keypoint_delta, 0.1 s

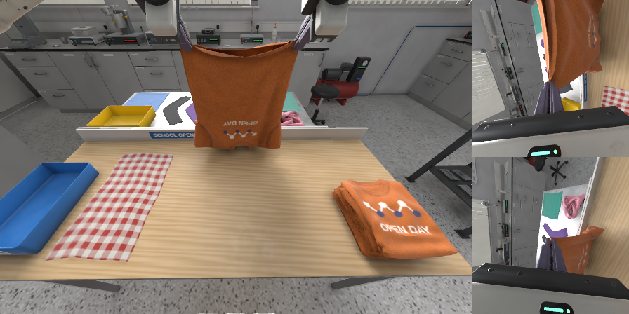R 176 93 532, 0 64 77, 0 77 -64, 3. L -138 94 531, 0 64 77, 1 77 -64, 3. Base. Head 0 46. Camera 552, 0 72 70, 100 0 0

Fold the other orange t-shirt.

R499519478502517487502508491 L500519478500508491500517487 B500500500
